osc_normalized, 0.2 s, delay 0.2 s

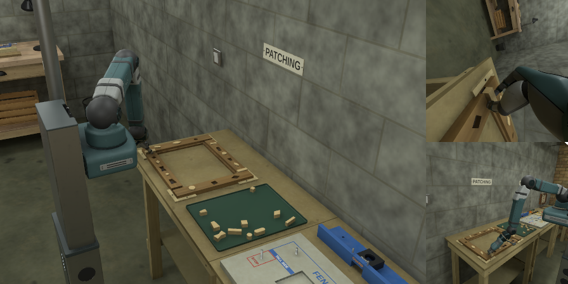R 374 473 37, 52 3 -86, -2 100 2, 8, tips 16 30 124, 15 62 126, 7 44 69. Base. Camera -255 -1377 1073, 42 78 -46, 88 -47 0

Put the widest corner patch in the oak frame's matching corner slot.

[0.000, 0.000, 0.000, 0.000, 0.000, 0.000, 0.62, -0.003, -0.038, 0.001, 0.000, 0.047, 0.001, 0.000, 0.000, 0.000, 0.000, 0.000, 0.000]
